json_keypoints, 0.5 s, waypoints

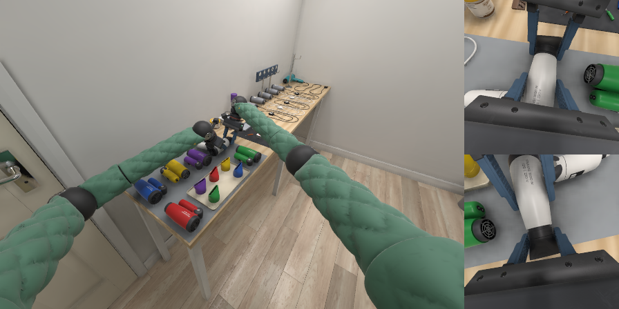R 1013 -57 830, -28 31 -91, 66 75 6, 49. L 957 -10 837, 55 -36 -75, -66 -75 -12, 55. Camera 153 -6 1380, 79 -7 -60, -8 -100 0
{"right": {"points": [1046.7, -94.3, 938.8, 990.4, -82.5, 827.9, 1036.2, -30.8, 831.8]}, "left": {"points": [891.5, 33.3, 927.2, 932.7, -37.9, 832.1, 982.0, 18.2, 841.2]}}

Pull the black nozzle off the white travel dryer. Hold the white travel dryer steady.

{"right": {"points": [1067.5, -115.9, 939.3, 1015.8, -100.4, 828.0, 1055.7, -56.0, 831.8]}, "left": {"points": [889.8, 34.0, 926.9, 933.6, -33.8, 832.3, 976.9, 14.4, 840.3]}}
